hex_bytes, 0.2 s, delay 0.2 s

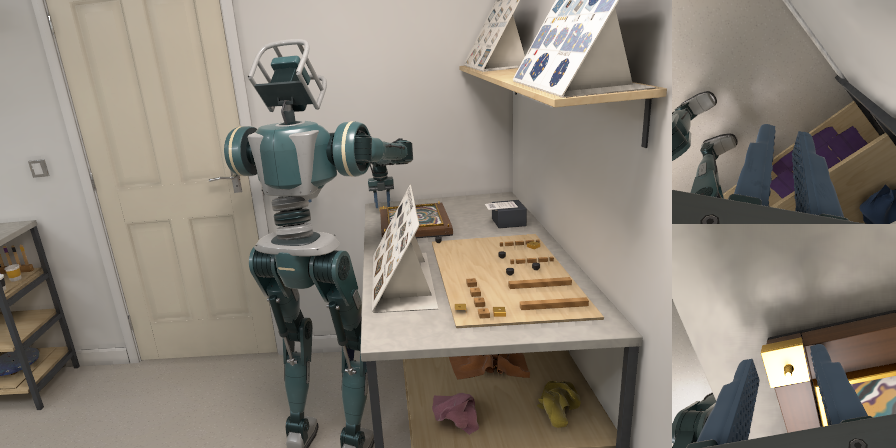R 134 718 2265, 0 100 1, 100 0 -6, 41. L -208 688 2353, 1 100 0, 83 0 55, 16. Base. Camera 770, -3 33 94, 99 11 0

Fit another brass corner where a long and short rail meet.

64D9FC78E7FD7ECA5734E800800800800800800DB6800800800
